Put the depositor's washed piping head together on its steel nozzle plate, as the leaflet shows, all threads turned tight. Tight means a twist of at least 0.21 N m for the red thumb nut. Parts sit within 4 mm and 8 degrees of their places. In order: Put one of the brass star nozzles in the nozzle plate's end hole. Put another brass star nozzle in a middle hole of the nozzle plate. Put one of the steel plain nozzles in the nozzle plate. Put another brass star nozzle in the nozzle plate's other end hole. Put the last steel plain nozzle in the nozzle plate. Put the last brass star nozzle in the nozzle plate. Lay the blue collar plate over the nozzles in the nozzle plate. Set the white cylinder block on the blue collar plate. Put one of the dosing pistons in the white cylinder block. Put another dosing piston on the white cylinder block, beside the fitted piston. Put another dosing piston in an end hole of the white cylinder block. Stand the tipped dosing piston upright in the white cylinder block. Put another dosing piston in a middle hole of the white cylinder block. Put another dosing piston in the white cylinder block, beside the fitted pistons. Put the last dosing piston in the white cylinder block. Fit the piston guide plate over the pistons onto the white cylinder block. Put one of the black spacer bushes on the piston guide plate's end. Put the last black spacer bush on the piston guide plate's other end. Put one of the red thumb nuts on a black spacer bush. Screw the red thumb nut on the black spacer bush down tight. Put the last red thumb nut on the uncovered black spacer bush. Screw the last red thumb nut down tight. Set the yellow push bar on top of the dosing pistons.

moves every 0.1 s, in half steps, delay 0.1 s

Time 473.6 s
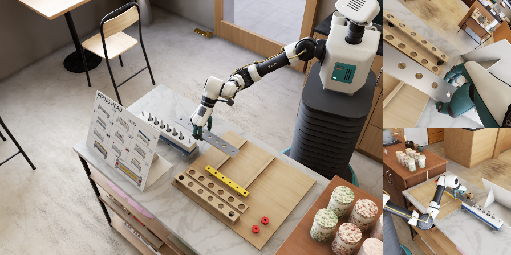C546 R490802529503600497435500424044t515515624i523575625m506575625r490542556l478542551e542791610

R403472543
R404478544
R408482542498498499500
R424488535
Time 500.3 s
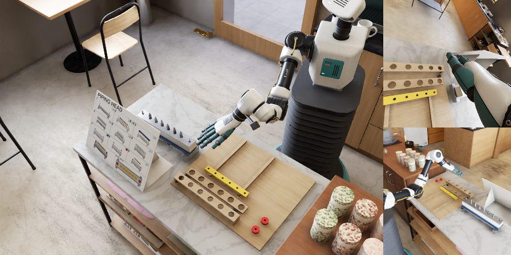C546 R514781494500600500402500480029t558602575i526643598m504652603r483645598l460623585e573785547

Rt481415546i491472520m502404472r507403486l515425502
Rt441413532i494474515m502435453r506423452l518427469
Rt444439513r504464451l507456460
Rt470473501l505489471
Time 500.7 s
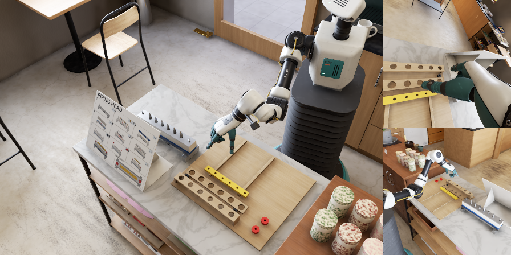C546 R514781493500600500402500480045t552520624i516613621m505548591r489546593l472550591e574785547

Rt488488497m500499494r500500492l504500492
Rt495496498m501500495l502500495
B504505500
Rl501500498 B511513500
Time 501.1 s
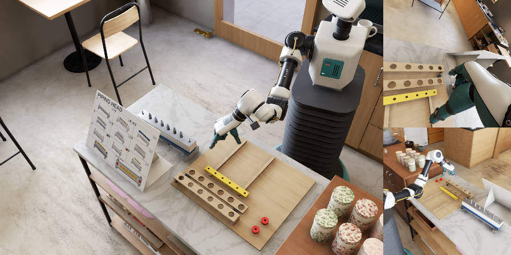C546 R514781493500600500402500480069t517489623i515604624m506543576r490540566l478538562e574784547

Rl500501499 B520523500
B528532500
B534539500
B539544500
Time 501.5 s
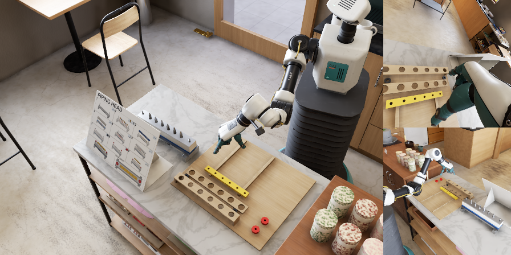C546 R519780484500600499402500480070t515488623i515604624m507543574r490540566l479539559e579784536

B541547500
B542549500
B543550500
B541547501
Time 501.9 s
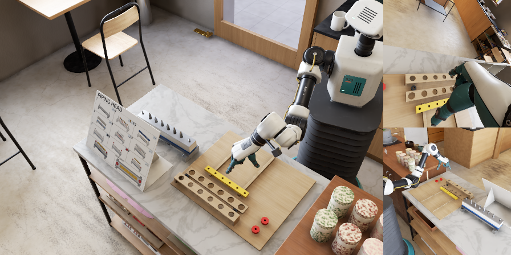C546 R529781459500600500402500480070t515488623i515604624m507543574r490540566l478539559e589784512

B537543501
B532537500
B525529500
R500494507 B518521500
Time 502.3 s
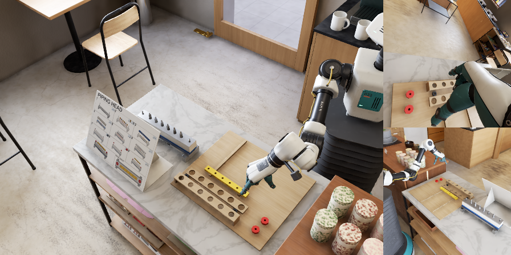C546 R540781436500600500402500480070t515488623i515604624m507543574r490540566l479539559e600785490

B510511500
hold
hold
hold
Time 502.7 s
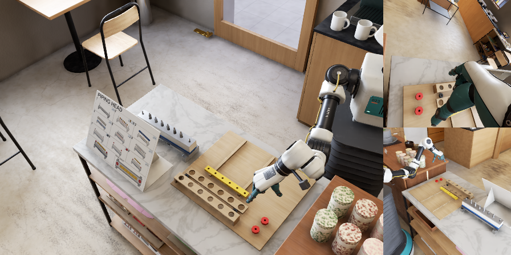C546 R544780430500600500402500480070t515488623i515604624m507543574r490540566l479539559e603785483

hold
hold
hold
hold
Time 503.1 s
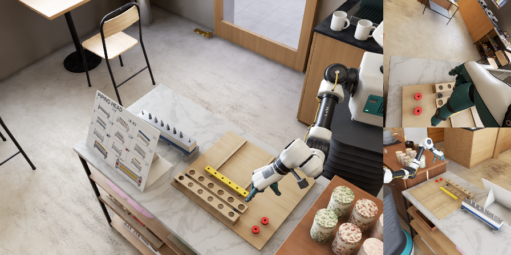C546 R543780430500600500402500480070t515488623i515604624m507543574r490540566l479539559e603784483

hold
hold
hold
hold
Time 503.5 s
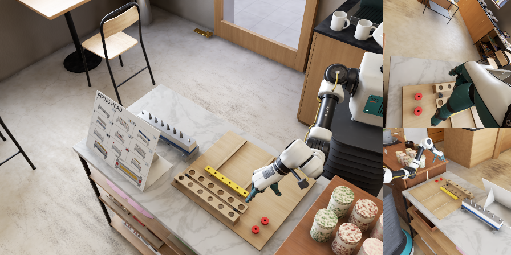C546 R543780430500600500402500480070t515488623i515604624m507543574r490540566l479539559e603784483

hold
R504496500
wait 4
R501498503500502500500t500503501i500499500
R495512508500510500500t500515502i500488501
R485528517500522500500i500488501
R477544521500530500500i500491500
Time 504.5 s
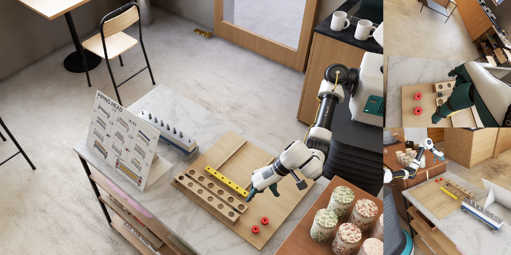C546 R542783431500600500401500485059t515495624i515596626m507543574r490540566l478539559e603785484

R475550525500536500500i500491490
R473554528500538500500t500501497i500490485
R473552528500538500500t500505493i501489483
R473554528500540500500t500510486i501491490
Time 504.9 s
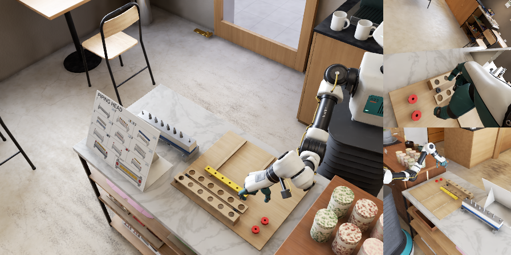C546 R536794436500600500401500511042t516504624i515581614m507543574r490540566l479539559e601789487

R473556528502540501500t500510484i501491496
R471556527502538501500t500510488i500497499
R471556527499538502500t500508495i500499500
R471556527499540502500t500501500i501496499
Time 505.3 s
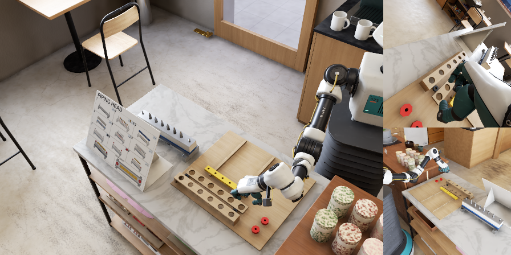C546 R530806442500600500408500538025t516517608i516573608m507543574r490540566l479539559e598791490

R473558528500540500500t500502499i500498500
R474560526500538500500i500498499
R474560526500536500500t501507497i501496498m500500498r500500498l500500498
R484560518500526500500t500500499i500499500m499500500r501500500l501500500
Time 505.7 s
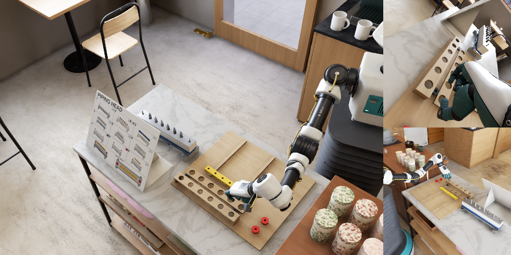C546 R523820447500600500422500563021t516520607i517570607m507543574r490540566l478539559e594791492

R491552511500514500500t501504499i501496499m500500499r500500499l501500499
R500532504t500500501i499503502m500500501r500500501l500500501
Rl500500501
Ri499503501m500500501
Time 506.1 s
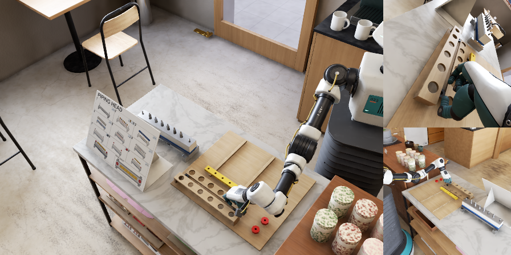C546 R521829449500600500429500570017t517524606i517569607m506543573r490540565l479539559e593790492

R503496502i500501500
R502498504
R503510507
R504520509501500503500
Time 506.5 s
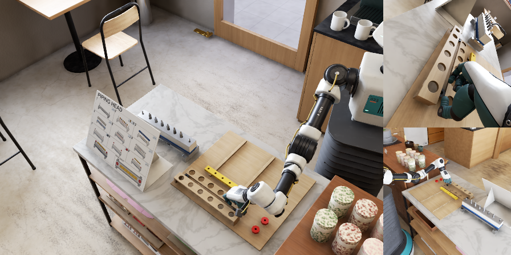C546 R521830449500600500428500570018t516523607i517571608m506543574r490540566l479539560e593790492

R505528508
R505528503
R503522502
R502514501500496500500t501505500i500495500
